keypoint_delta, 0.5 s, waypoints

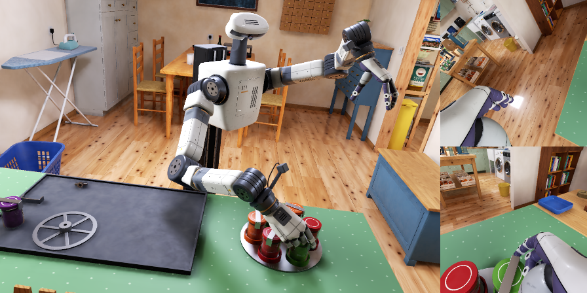R 283 598 738, 48 81 33, 57 -1 -82, 47, tips 14 4 125, 15 89 125, 6 43 70, -10 40 61, -22 40 55. L 522 269 1040, 0 100 0, -75 0 66, 96, tips 15 12 123, 21 -106 124, 4 -106 125, -13 -107 122, -28 -104 102. Base. Camera 684, 4 42 91, 100 -9 0

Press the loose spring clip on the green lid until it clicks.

R534478522433536461438537453t501500500i500500500m500500504r500501505l501499504 L500500500 B500500500
